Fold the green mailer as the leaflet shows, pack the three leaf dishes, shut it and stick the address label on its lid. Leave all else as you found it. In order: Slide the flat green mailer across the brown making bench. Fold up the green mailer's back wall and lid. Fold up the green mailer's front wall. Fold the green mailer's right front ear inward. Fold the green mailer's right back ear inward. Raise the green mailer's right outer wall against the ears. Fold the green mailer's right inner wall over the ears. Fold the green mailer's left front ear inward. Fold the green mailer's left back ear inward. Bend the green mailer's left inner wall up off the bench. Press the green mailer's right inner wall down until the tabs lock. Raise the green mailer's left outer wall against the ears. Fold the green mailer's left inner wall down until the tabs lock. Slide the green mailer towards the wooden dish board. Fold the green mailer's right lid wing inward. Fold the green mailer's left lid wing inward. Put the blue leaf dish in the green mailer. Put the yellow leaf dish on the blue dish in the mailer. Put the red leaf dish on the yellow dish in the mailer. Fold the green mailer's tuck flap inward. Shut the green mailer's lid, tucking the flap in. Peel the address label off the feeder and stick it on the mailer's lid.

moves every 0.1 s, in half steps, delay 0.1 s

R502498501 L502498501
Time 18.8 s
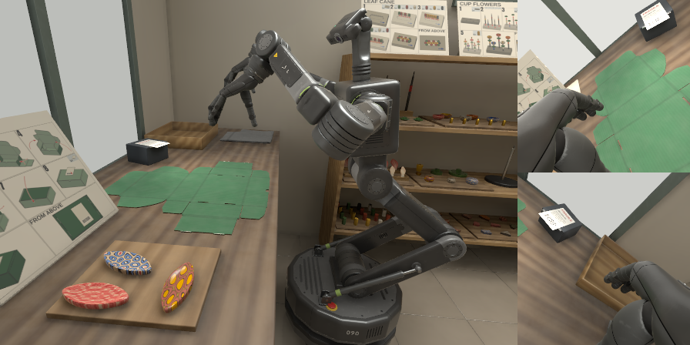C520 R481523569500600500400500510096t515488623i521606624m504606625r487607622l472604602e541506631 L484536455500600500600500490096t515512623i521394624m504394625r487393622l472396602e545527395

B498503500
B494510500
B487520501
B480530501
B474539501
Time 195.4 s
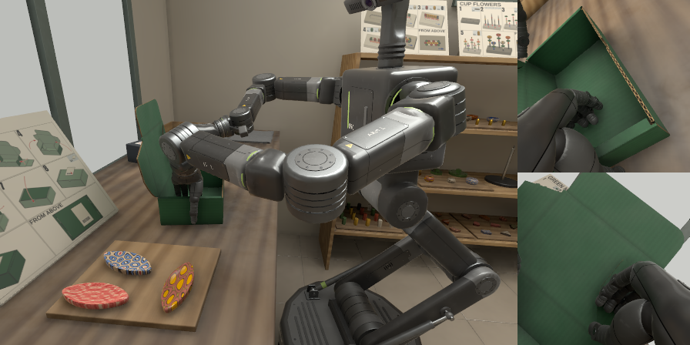C520 R443563452445581479425441470020t515529625i521564625m505564625r488565622l473567609e507518544 L462589414501599486514486402074t515491625i521393623m504410624r487406622l472405607e523539351

R608488534503478493500e542482567
R602490531506476492500t500497499i500503500m500504500r500503500l500503500e543476566
R567500522513472486500t500496499i500504500m500505499r500504500e535468549
R532508512519470482500t500498500i500502500m500501499r500503500e523452528
R513510506522468481500t500494500i500505500m500503499r500505500l499505500
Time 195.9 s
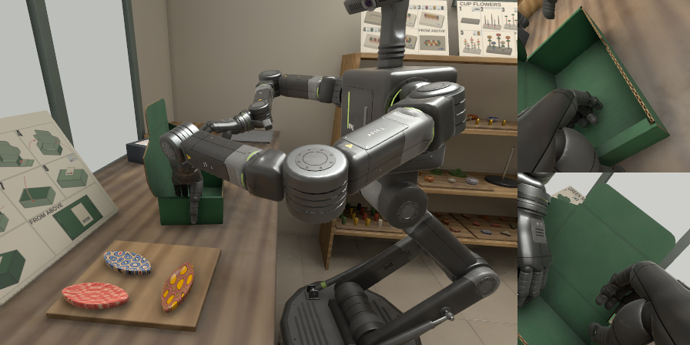C520 R463562457453585475426447458026t515527624i521567625m504570626r488567622l473570609e514514555 L462589414501599486514486402074t515491625i521393623m504410624r487406622l472405607e523539351

R511510505522468481500t500496500
R511510505522468479500t500492500i500508500m500506500r500507500l500508500
R510508507522468479500t500497500i500503500m500502500r500503500l500503500
R508510506522468479500t500493500i500506500m500506500r500507500l500506500e501416470
R509510504520470480500t500497500i500502500m500503500r500503500l500502500e498416460
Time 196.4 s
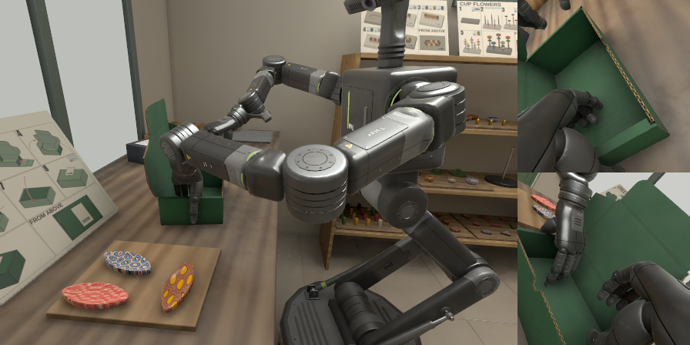C520 R467565459474595482434469432040t515519624i521575625m504575625r488575622l473577609e516499555 L462589414501599486514486402074t515491625i521393623m504410624r487406622l472405607e523539351

R507508503516474483500t500492500i500507500m500507500r500507500l500507500e498418451
R510506502516476485500t500493500i500507500m500507500r500507500l500507500e498416437
R506508505517480488500t500497500i500503500m500503500r500503500l500503500e497426433
R503506503514482489500t500495500i500505500m500505500r500505500l500504500e498448446
R500504500513484491500t500495500i500505500m500505500r500505500l500504499e493490477
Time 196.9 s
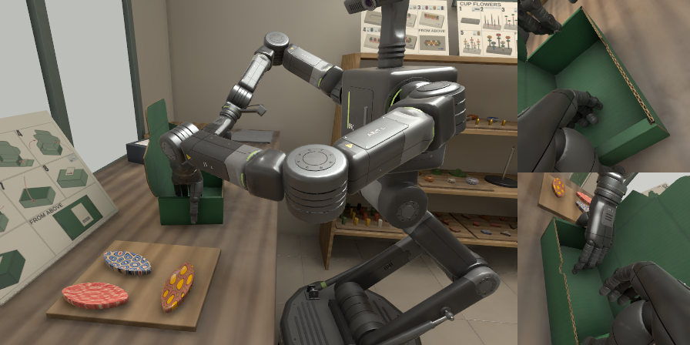C520 R469568461490599492448488416057t515511624i521582625m504583625r488583622l472586609e516480543 L462589414501599486514486402074t515491625i521393623m504410624r487406622l472405607e523539351

R504508500511484490500t500499500i501500500m500501500r500500499l500501500
R506518501515480487500t501497500i500503500m500503500r500503500l500502499
R505536504520474485500t501499500i500501500m501500500r500501500e471578515
R500564500524470487500t500494500i500507500m500506500r500507500l499507498e458592496
R493590497526470490500m500505500r500505500l499507498e454592470
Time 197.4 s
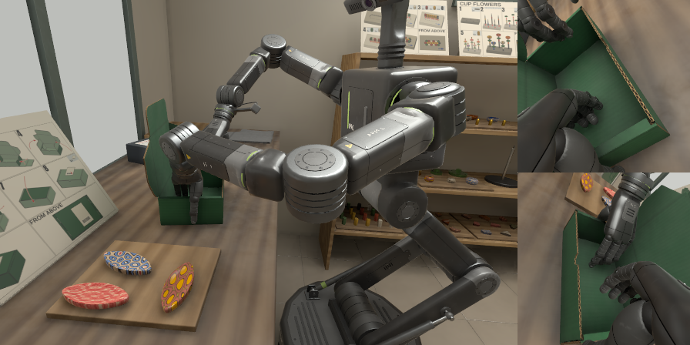C520 R470572461500600503461503408065t515507624i521587626m504587625r488588622l473587610e512487542 L462589414501599486514486402074t515491625i521393623m504410624r487406622l472405607e523539351

R493590497521478492500t500496500i500504500e462572463
R497564497l500503499e477540472
R500538500503496499500
R502530501
R500522500
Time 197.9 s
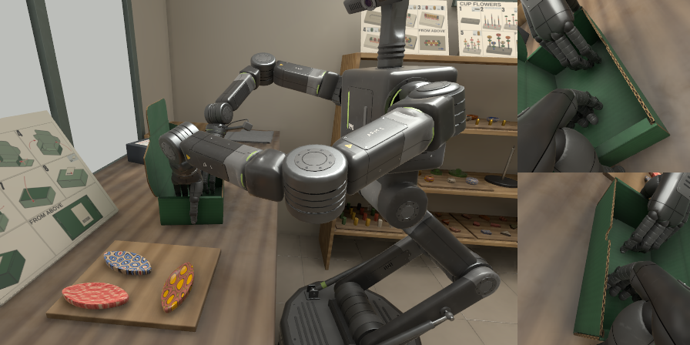C520 R469588461504598517476517404076t515501624i521592626m504592625r488593622l472594608e505501537 L462589414501599486514486402074t515491625i521393623m504411624r487406622l472405607e523539351

R502522501
Rm500502500
Rt501503501i499502500m500503500
Rt501504501i499503500
Rt501505501m500504500 L504510495
Rt501506501 L506480492495502498500t501497500m500504501
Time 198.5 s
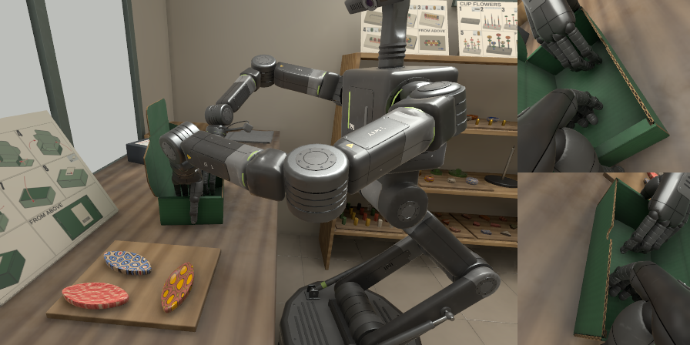C520 R469588461504599515477515404078t515498624i521591626m504591625r488593622l472594607e505502537 L462589414501599486514486402074t514491625i521393623m504410624r487406622l472405607e523539351

Rt501506501i499504499 L508448486499502497500
Rt501507501 L507426485506498501500t501496500i500502501m500503500r500501500l500501501
Ri499505499m500503501 L507426484511494500500t500495500i500503502m500501500r500503500l500502501e513472471
L510438483513494501500t500506500i500498500m500498500r500502500e517478468
Rt501506501 L510442483514494502500t500505499i500503501m500501500r500504500l501505502
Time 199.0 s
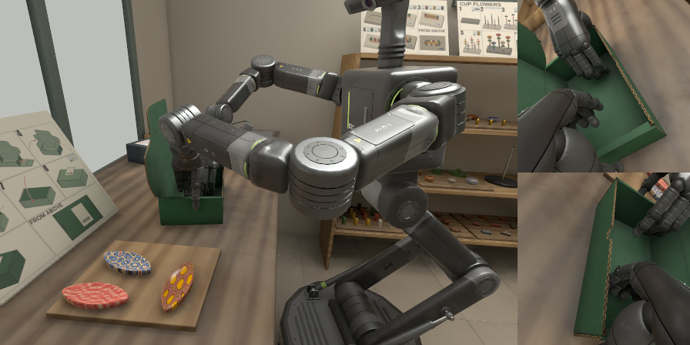C520 R469588461504599515477515404077t515500624i521592625m504592625r488593622l472594607e505502538 L464576411501599490516490402066t515486625i521395624m504415625r487408622l472407608e525535347

Ri499503500 L512446483514492502500i500508501m500501500r500504500
L512448479516490503500t500497500i500509501m500505500r500507500l500505501
Rt501506501 L512464459517486506500t500496500i500509500m500505500r500505500l500504500
L510480439521480507500t500495500i500511500m500505500r500507500l500506500
Ri500502500 L509490427523476508500i500513500m500505500
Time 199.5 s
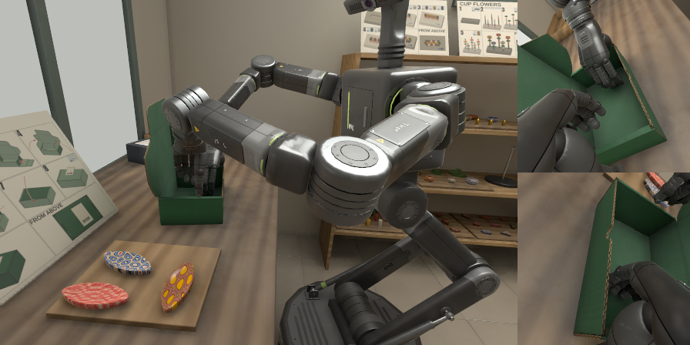C520 R469588461503599514477515404077t515501624i521593625m505592625r488593622l472594607e505502538 L466565406498600503524503403060t515488624i521406625m504419625r487416622l473415609e531533339

Rt501506501m499503501 L508492425525476509500t500494500i500513500m500505500r500507500l500506500
Rt500506502m499503502 L508492425525476509500t500497500i500513500m500505500l500504500
L509492427523476508500t500494500i500512500m500505500r500507500l500506500e574502452
Ri500501500 L505492432523476508500t500491500i500511500m500505500l500509500
Rt501506501i500499500m499501500r500498500l500498501 L495492438522476510500t500490500i500505500m500505500r500505500l500509500
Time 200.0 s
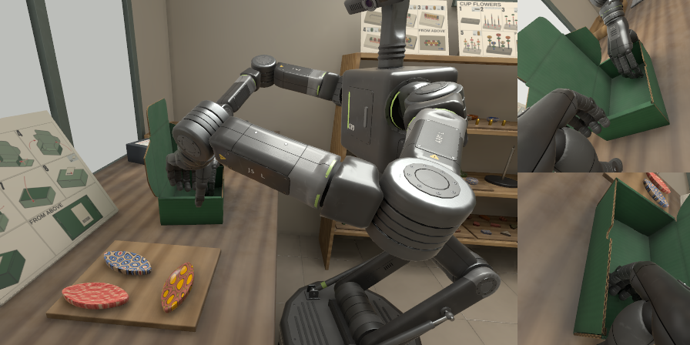C520 R469588461503599514477515404079t514499625i521595625m505593625r488593622l472594607e505502538 L468563389488597520542523412039t515481624i521427625m504427625r487425622l473423610e548536326

Rt501510501i500495501m499498500r500495500l500496502 L474496446523474513500t500497500i500505500m500505500r500506500l500504500
Rt501509501 L452496461524472515500t500497500i500504500m500505500r500506500l500503500
L425498477523468517500t500495499m500501500
L407498491523468517500t501480494i500509497m500504498
L400500503522466519500t500499500i500501500m500501500e466528526
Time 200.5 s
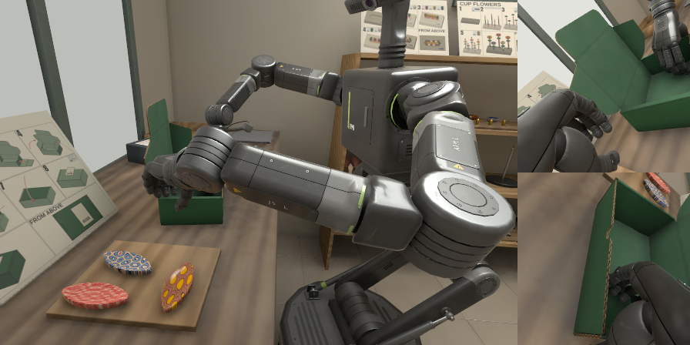C520 R469588461503599514477515404076t514501624i521593626m504592625r488588622l473590609e505503538 L457561380471590534556544430022t515471624i521435625m504433625r488433622l472431610e556539322

L409502516520470518500t501494498i500504499m500503499r500502500l500502500e465528528
L435504547513482515500t499508503i500497502m500500501e465522528
L470504572509494509500t500499500i500501500e471516524
L517504565t501490497i500505498m500503499
L554506540t500503501i500499500m500501500
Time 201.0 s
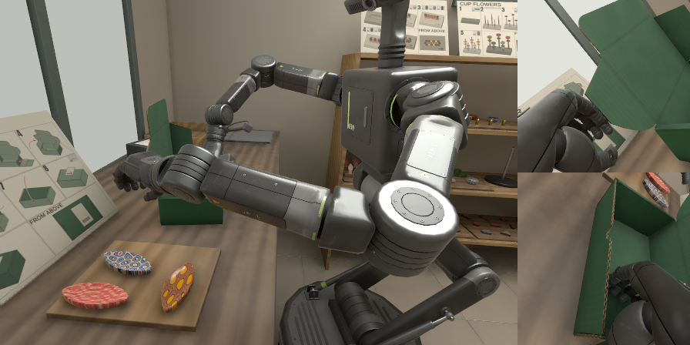C520 R468588461503599514476514404076t515501624i520593626m504592625r488588622l473590609e505502538 L442562389456581539560559446014t515466623i521439625m504435625r488435622l472433610e548544329

L574508536498496499500t499507502i501494502
Rt499506500 L571508547498492499500i501492502
L553504557498488499500
Rt500504501i501498500 L535500558500488500500
Rt500501501i501499500 L523496552500486500500e500538515
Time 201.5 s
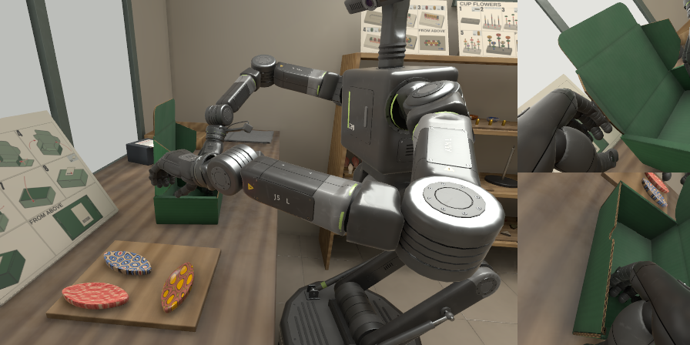C520 R468588461503599514476514404073t515503624i520592626m503591625r488588622l473590609e505502538 L456563398454581536563559450020t515470624i521435625m504436625r488435622l472433610e556540323

Rm501501500 L511496534e500542515
Rt500502500i501500500 Le500524509
L499500502
L500500500500500500500
hold
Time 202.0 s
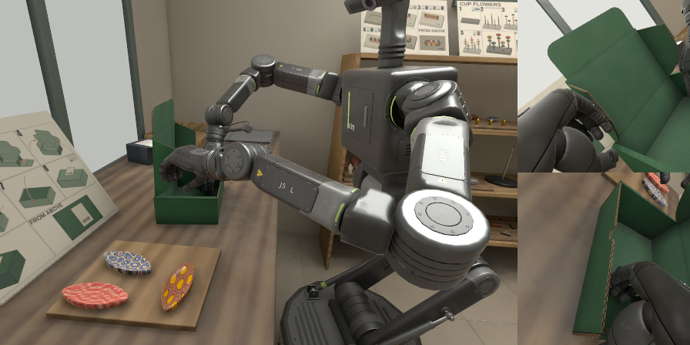C520 R468589461503599514476514404076t515500624i520592625m504591625r488588622l473590609e505502538 L458562403452581534566559453020t515471624i521434625m504436625r488435622l472433610e555546325

Rt500501500 Li500501500
Ri501501500m500502500 L497500521498492499500
L493498549498480499500
L482498569500468500500i500500501
Rt499500501 L468496567500460500500
L460496554500458500500
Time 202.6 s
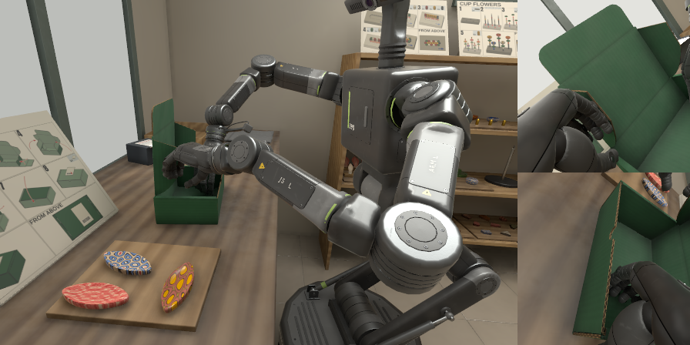C520 R468589461503599514476514404076t516501624i520593625m504591625r488588622l473590609e505502538 L456562410449581529571558460020t515471624i521436625m504436625r488435622l472433610e552555332

L458496540499460502500
L459500528499462502500
Rt500508501i501498501m500500501 L460502519500462500500
Rt500511501i501496501m500499501 L496500509i500498500m500499501
L550496501500498496500m500498501
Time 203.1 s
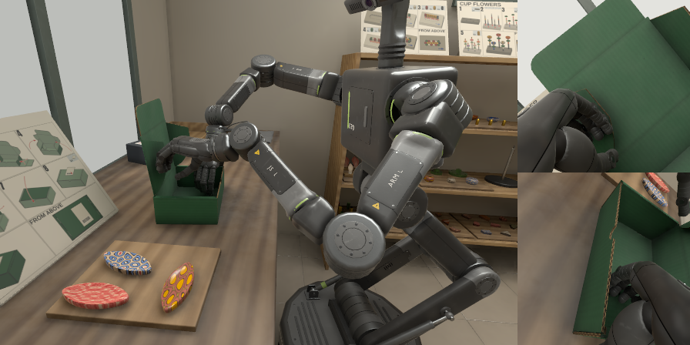C520 R468589461503599514476515404079t515498624i520593625m504592625r488588622l473590609e505502538 L447562419442581512579559484019t515471624i521436626m504437625r488435622l472433610e541569353

Rm500499500 L596492493498516495500e541492444
Ri501497500 L614490490497522492500i500499499e550482428
R507494503t500503500i501498500 L603490492498516486500t500503500i500497499m500497500r500497500l500497500
R507452503505502498500t500502500i501499500m500500501 L579490496496504476500t500501500i500500499m500499500r500499500l500499500
R508410506497510501500t501504501i501497501e525444527 L554492492494494471500t500505500i500495500m500495499r500495500l500494500
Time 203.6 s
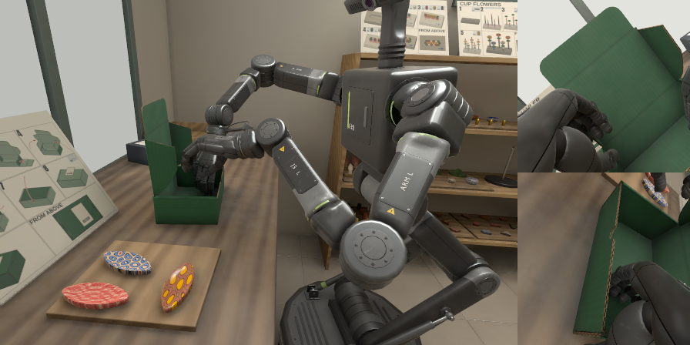C520 R469588461504599515476515404073t515504624i520592625m504591625r488588622l473590609e505502538 L466560418447584514581555478022t515471624i521434625m504434626r488435622l472433610e548568345

R513380515484520506500t500501500i501499500m500499500r500501500e545434551 L548490482493490468500t500501500i500499501m500499500r500499500l500499500e479484502
R518394528479528508500t500502500i500499500m500499499 L537494457492490470500t500506500i500494501m500495500r500494500l500494500e488470483
R516422538479532508500t500510499i500495500m500497499r500499500e556472574 L522498433493490473500t500503500i500497500r500496500l500498500e503464464
R507450547485536509500t500501500i500496500m500496500l500499500e551498571 L507500411495490473500t500506500i500495500m500495500r500494500l500494500
R502470554488538508500t500510499i500494500m500496500r500497500l500498500e550510569 L502504404496490474500t500509500i500492500m500492500r500492500l500491500
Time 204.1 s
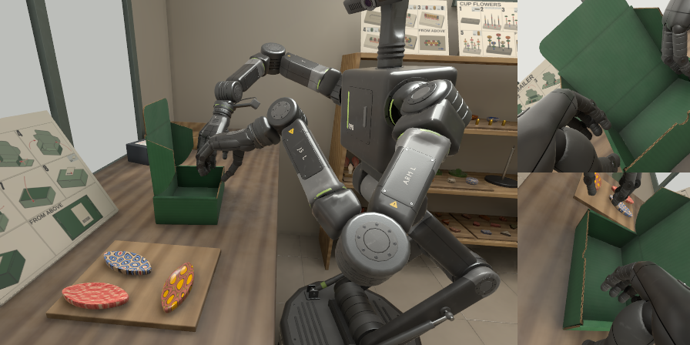C520 R471567465501600504460504408065t515509624i521589626m504590625r488588622l473590609e515490549 L476560410467594506592533482033t515477624i521429626m504429625r487428622l472427610e546562342

R501478555490538508500t500497500i500499500l500498500e548520564 L500502423498492481500
R502482558490538508500t500499500r500499500e549528562 L501500459
R502482558491540509500t500498500i500499500r500498500l500498500e549528557
R501482560491540509500t499500500i500500499r500499500l500499500e548522548
R500482557490540508500t499500500i500501500m500499500r500496500l500497500
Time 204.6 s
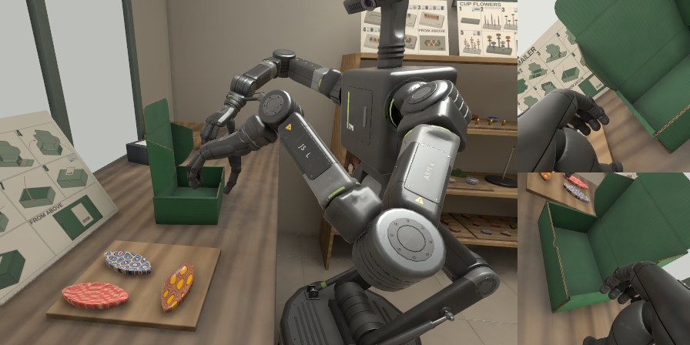C520 R471561478493600496434492425059t515511624i521585626m504586625r488585622l473587609e527495565 L477560396479598504597521486050t514486624i521421626m504421625r487421622l472418610e550556334

R500482557490538508500t500510499i500496500m500497500r500495500l500496500
R501482555491538509500t500503500i500496500r500498500l500497500
R503482556491538509500i500495500m500495500r500498500l500498500
R503486543492530507500t501505500i500496500m500498500
R503492523t502518497i500491499m500496499
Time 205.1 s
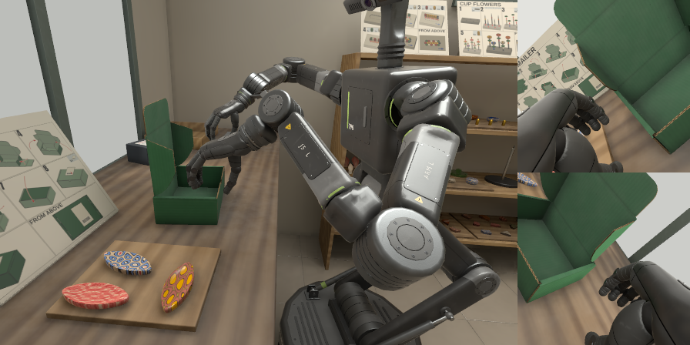C520 R471557492483598491415481451051t515516624i521581625m504582625r488581622l473582609e539501575 L477561396479598503597521486050t514486624i521421626m504421625r487420622l472418610e550556334

Rt500501500i500499500m500499500
Rt499492501m500499501
Ri500504501m500500501
R500498500i500502500
R502498501500502500500
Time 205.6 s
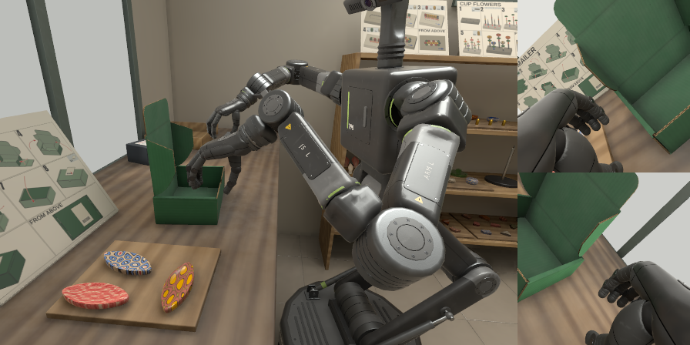C520 R471557494481598491412479457047t515517624i521578625m504580625r488580622l473582609e541503577 L477561396479598503597521486050t514486624i521421626m504421625r487420622l472418610e550556334

L503498499
R503498499 L505498498
hold
hold
hold
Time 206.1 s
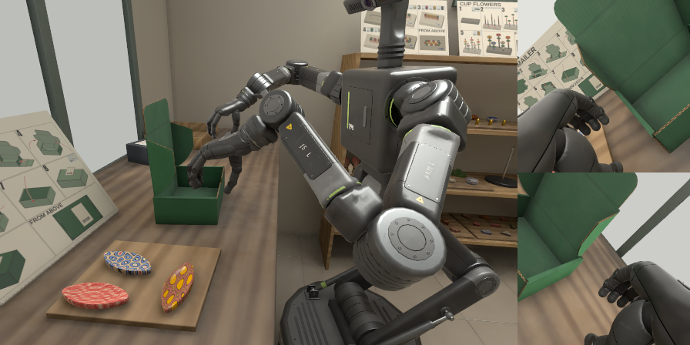C520 R471557495481598491412479458049t514515625i521579625m504580625r488580622l473582609e541503577 L477560396479598503597521486050t514486624i521421626m504421625r487420622l472418610e551556334

L489502486501486498500t501502500i500498500m500498500r500498500l500498500
L476504471502470496500
L464506459502460495500t500503500i500497500m500497500r500497500l500497500
L459504455502460495500t500502500l500499500
L458502457502460495500t500502500i500498500m500498500r500498500l500499500
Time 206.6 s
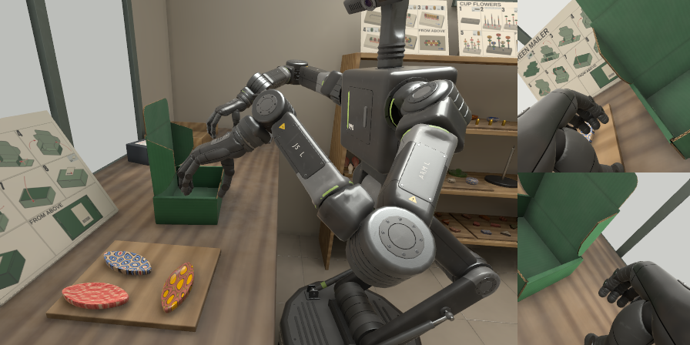C520 R471557495481598491412479458049t514515625i521579625m504580625r488580622l473582609e541503577 L472562391481598501598518504055t515488624i521418626m504418625r487418622l472415610e548557336

L461500460502460495500
L465500466502460495500m500499500
L468500470502460495500
L469500473502460496500
L468498470502460496500t500501500i500499500m500499500r500499500l501499500
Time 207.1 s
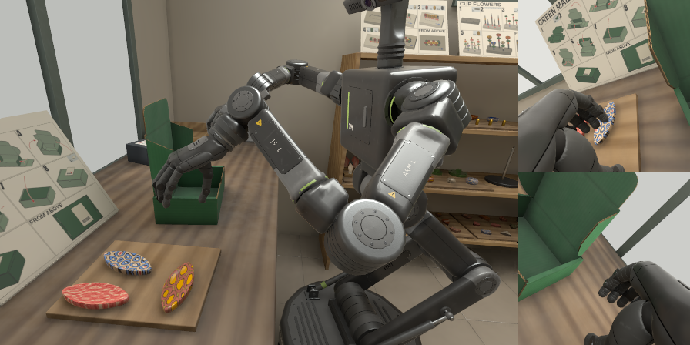C520 R471557495481598491412479458049t514515625i521579625m504580625r488580622l473582609e541503577 L463562382487599498592513536057t515489624i521417626m504417625r487417622l472414610e541557342

L465498466502460495500
L463498466502460495500
L462500467502460495500
L461498465502460496500
L461498465502460496500
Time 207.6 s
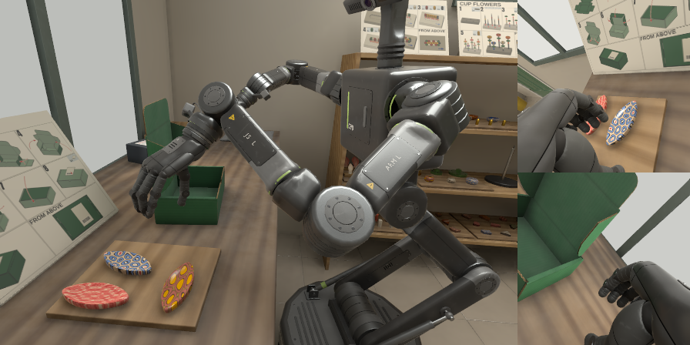C520 R471557495481598491412479458049t514515625i521579625m504580625r488580622l473582609e541503577 L454563375492600497576508564059t515490624i521416626m504416625r487416622l473413610e533555349

L461498465502460495500
L461500465502460495500
L461498465502460495500
L461498465502460496500
L465498466502462496500
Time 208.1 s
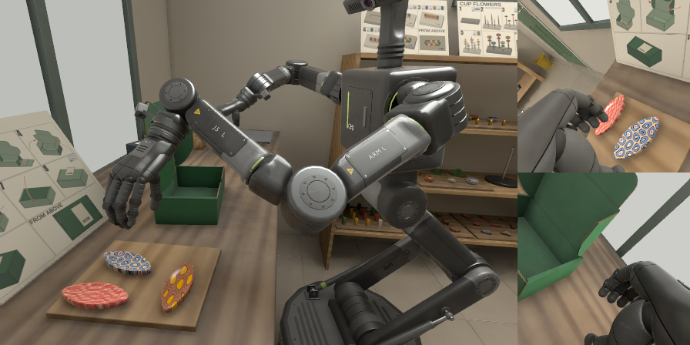C520 R471557495481598491412479458049t514515625i521579625m504580625r488580622l473582609e541503577 L445563366498600498551503586059t515490624i521416626m504416625r487416622l473413610e524549357

L477498478501474498500
L492498490
hold
hold
hold
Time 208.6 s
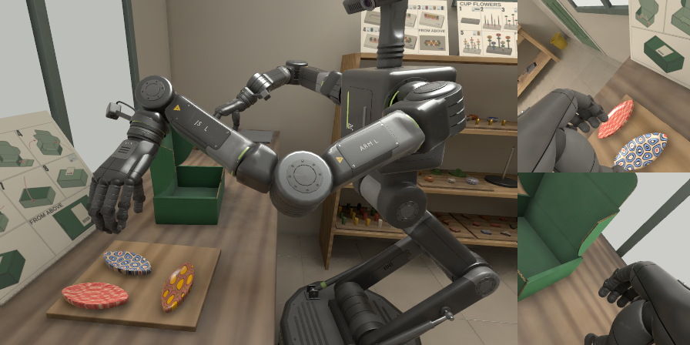C520 R471557495481598491412479458049t514515625i521579625m504580625r488580622l473582609e542503577 L441563363500600498538502593059t515490624i521416626m504416625r487416622l473413610e519545362

L498542499500502500500e508514497
L493582501e515532500
L494604499500502500500
L496590500
L498576499500502500500
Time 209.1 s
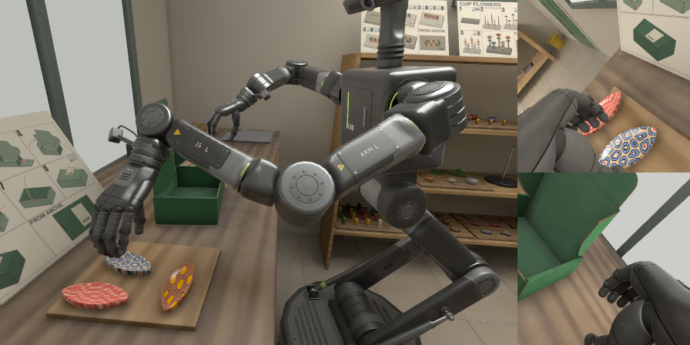C520 R470557495481598491412479458049t514515625i521579625m504580625r488580622l473582609e541503577 L439577363500600498539502592059t515490624i521416626m504416625r487416622l473413610e521549362

L500562500
L502538501
L503516499
hold
Lt500497500i500502500m500503500r500503500l500501500
Lt500491500i500508500m500508500r500508500l500507500
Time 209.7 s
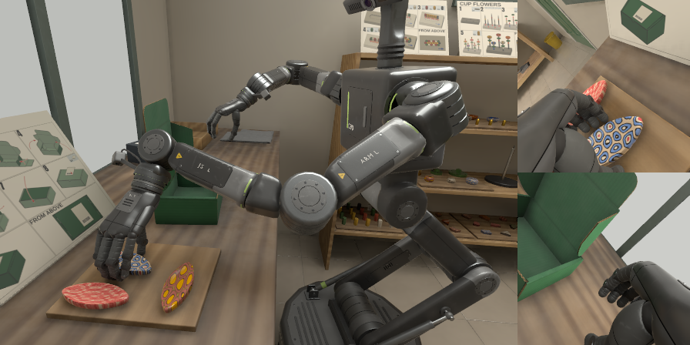C520 R471557495481598491412479458049t514515625i521579625m504580625r488580622l473582609e541503577 L439588363500600498540502592059t515490624i521416626m504416625r487416622l473413610e524555364

Lt500488500i500512500m500512500r500512500l500510500
Lt501495500i500501500m500501500r500505500l500506499
Lt502479497i500507499m500504499r500503500l500504499
Lt504464490i499516496m500508497r500502500l499503500
Lt505454483i499523493m500513496r500503500l499503500
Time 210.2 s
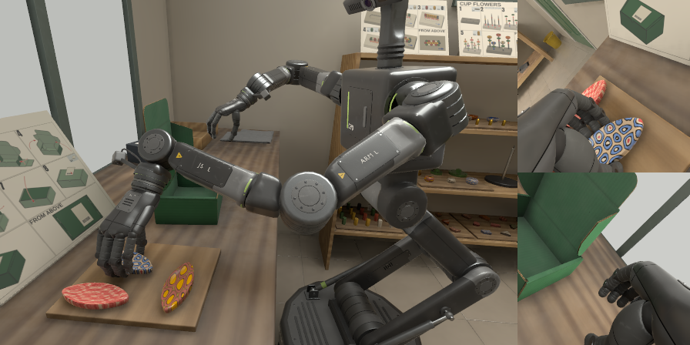C520 R471557495481598491412479458049t514515625i521579625m504580625r488580622l473582609e541503577 L439588364500600498540502592045t514484624i521424626m504424625r487425622l473423609e524555364

Lt504458484i499523493r501507498l500502500
Lt504458484i499525493m501515496r501508498l500503500
Lt504459484r501507498
Lt503462487i500523495m501513497r500505499
Lt502467489i500518496m501511497r500504499
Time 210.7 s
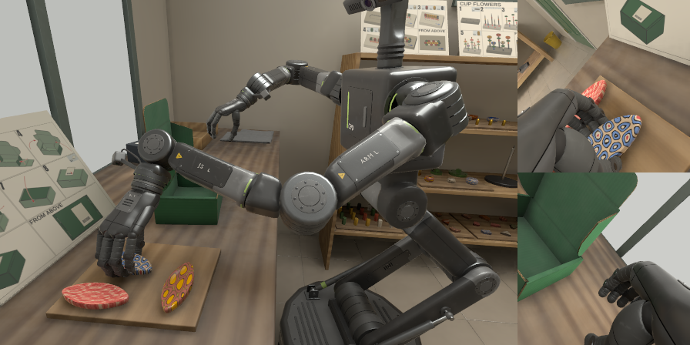C520 R471557495481598491412479458049t514515625i521579625m504580625r488580622l473582609e541503577 L439588363500600498540502592040t515480624i520425625m504425625r488427621l472428609e524555364

Lt501471492i500516497m500510498
Lt501475493i500514497m500509498r500503500
L503480499500502500500t500479495i500511498m500508498r500502500
L503446499500508500500t500481496m501507498
L503410499499518502500r501503499
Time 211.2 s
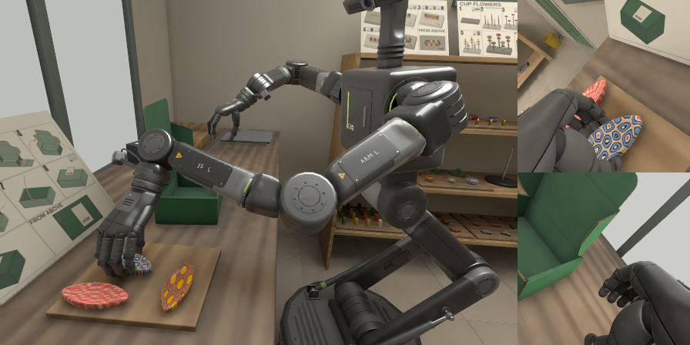C520 R470557495481598491412479458049t514515625i521579625m504580625r488580622l473582609e541503577 L439586363500600498540501591041t515481624i521425625m504425625r487427622l472428609e524555363

L506394501499530502500t500477494i500513497m501508498e498464466
L517406510500538500500t501472493i499515497m500509498r500504499e507472459
L534426522500542500500t501468491i499517497m500510498
L552454535500542500500t502466490i499518496r500504499
L567472546500542500500m500511497
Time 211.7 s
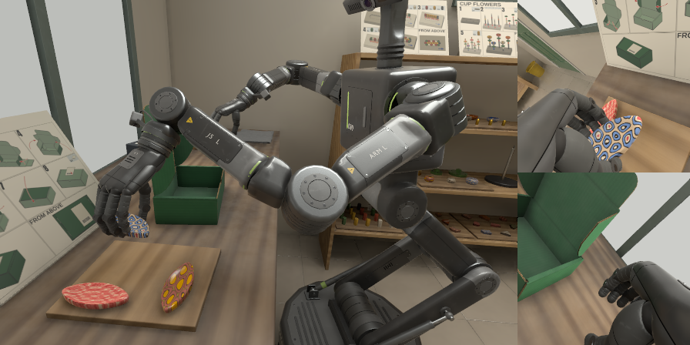C520 R471557495481598491412479458049t514515625i521579625m504580625r488580622l473582609e542503577 L443566366499600498563502577041t515481624i521425626m504425625r487427622l472428609e524549356

L576488554501542498500t501469491i500518496
L581494559501542498500t500471491i500516496m501510497
L582498561501542498500t500473493i499515497m501509498r501503499
L577498563501542498500t500475493i499514497
L569500571501542498500t500475494i499513497m500508498e523516488
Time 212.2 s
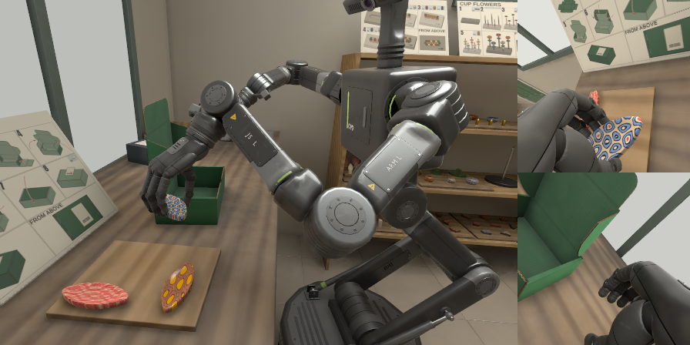C520 R471557495481598491412479458049t514515625i521579625m504580625r488580622l473582609e541503577 L460564379498600498586503552041t515481624i521425625m504425625r488427621l472428609e533555348

L557500578501542498500t500476494r500502500e512512499
L541502589501542498500i500512497e499510513
L524504597503542499500t501477494e486510526
L508504603503540499500t501476494i500513498r500503499
L495504603501536498500t501473493i499515497m500509498r500504499
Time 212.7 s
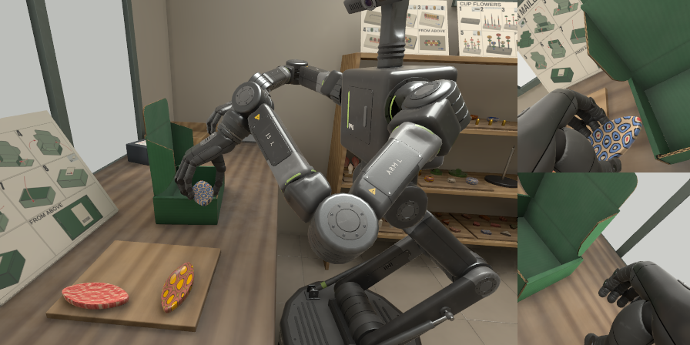C520 R471557495481598491412479458049t514515625i521579625m504580625r488580622l473582609e541502577 L471565399498600499598502519041t514481624i521425625m504425625r487426622l472428609e535558349

L483504606500528500500t502471492i499516497m500510498
L469504607
L459502609
L452502610e449482589
L454522596502500501500t501473493i500515497m501509497e459474565
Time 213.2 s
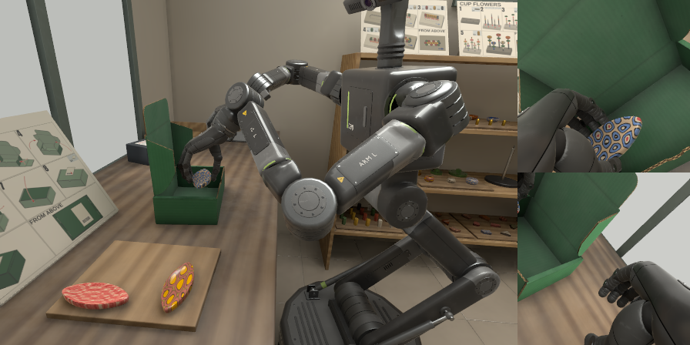C520 R471557495481598491412479458049t514515625i521579625m504580625r488580622l473582609e541503577 L464566425499600499600501504041t514481624i521425625m503425626r487427622l472428609e525558365

L463554567e481492537
L474586534e505518518
L483602512t501474493i499514497e521538507
L491592500e525538498
L499572497
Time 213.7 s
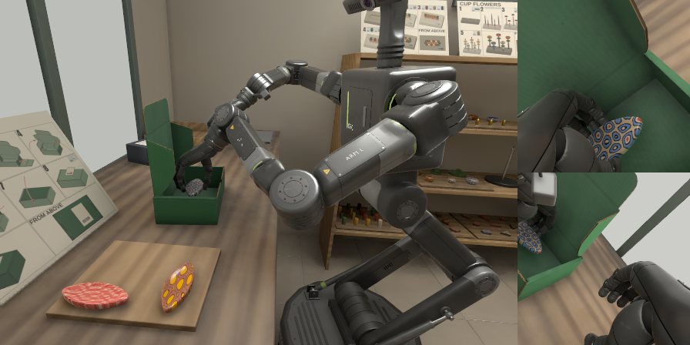C520 R471557495481598491412479458049t514515625i521579625m504580625r488580622l473582609e541503577 L457582438499600499600501504041t514481624i521425625m504425625r487427622l472428609e522558375

L502542496
L502520496t502473493
hold
hold
hold
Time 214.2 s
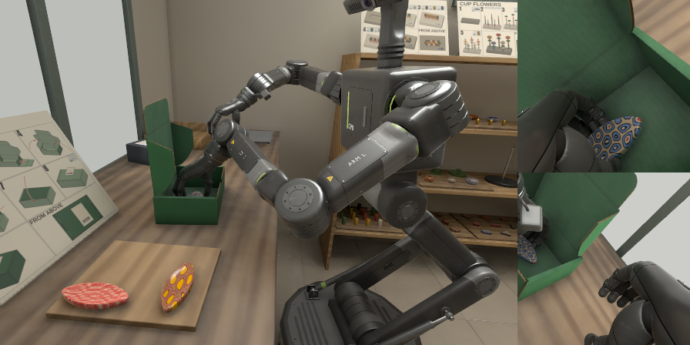C520 R471557495481598491412479458049t514515625i521579625m504580625r488580622l473582609e541503577 L457590437498600500600502504041t514481624i521425625m504425625r487427621l472428609e525563374

L501498498
hold
hold
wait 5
Lt501480496i500510498m500506499r500502500
Lt500494500i500503500m500502500r500501500
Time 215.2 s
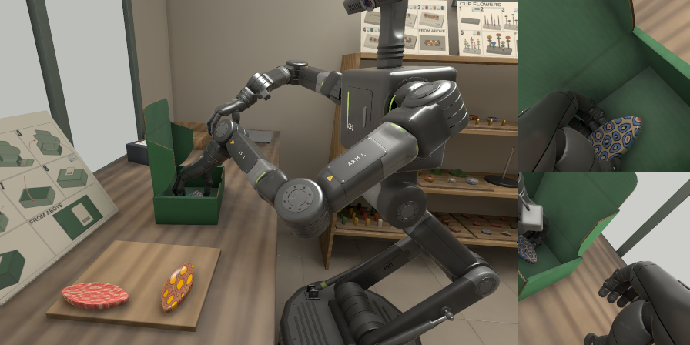C520 R471557495481598491412479458049t514515625i521579625m504580625r488580622l473582609e541503577 L456590437499600500600501504041t514481624i521425625m504425625r487427621l472428609e525563375

Lt500501500i500499500m500499500r500499500l500499500
Lt500501500i500499500m500499500r500499500l500498500
Lt500502500i500498500m500498500r500498500l500497500
Lt500502500i500498500m500498500r500497500l500497500
Lt500506500i500495500m500495500r500494500l500493500
Li500497500m500497500l500492500
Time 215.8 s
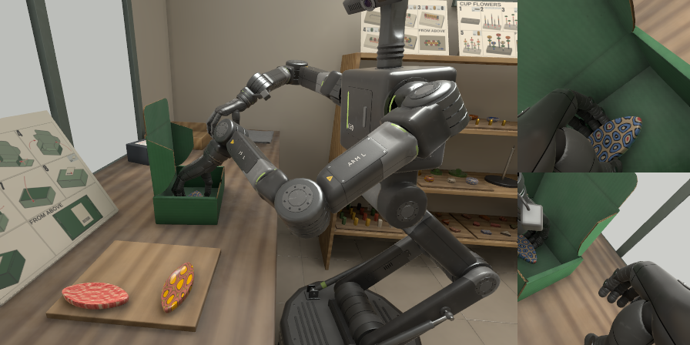C520 R471557495481598491412479458049t514515625i521579625m504580625r488580622l473582609e541503577 L456590437499600500600501504047t515484625i521422626m504422626r487424622l472425609e525563374

Lt500505500m500499500
hold
L503490499t501502500
L506460496
L511426494t501500500m500499500r500499500l501499500
L520400489t500499500
